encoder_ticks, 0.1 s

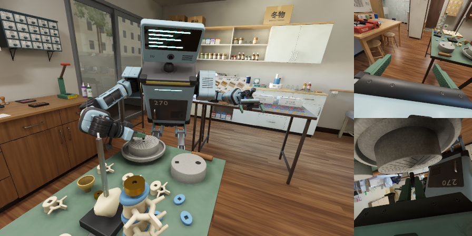R joints 99 31 -65 74 -49 100 91, 485 -107 109, -65 62 -45, -69 -72 1, 11. L joints -33 18 82 131 -51 50 -64, 239 528 184, 95 -17 -26, -21 -97 -11, 110. Torso joints 304. Base. Camera 1183 54 449, -94 1 -33, -1 100 4
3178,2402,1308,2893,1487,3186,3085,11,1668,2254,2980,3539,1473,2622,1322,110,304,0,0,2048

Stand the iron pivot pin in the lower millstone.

3169,2403,1307,2894,1484,3182,3077,0,1668,2254,2980,3539,1473,2622,1322,110,304,0,0,2048
